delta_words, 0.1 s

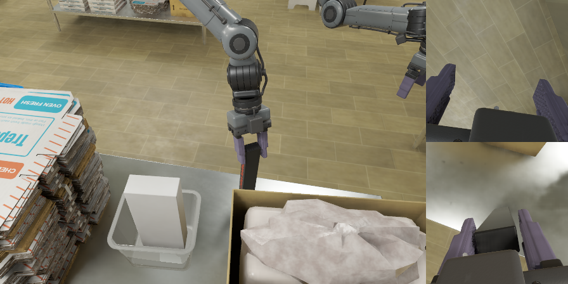R 95 601 531, 13 93 -35, -94 0 -34, 50. L 614 594 804, 0 100 0, -79 0 -61, 94. Base. Camera 812, -1 72 69, 100 1 0

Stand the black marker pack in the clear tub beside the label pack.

R right 1 down 8 tipnear 1 close 6 L right 0 B500500500
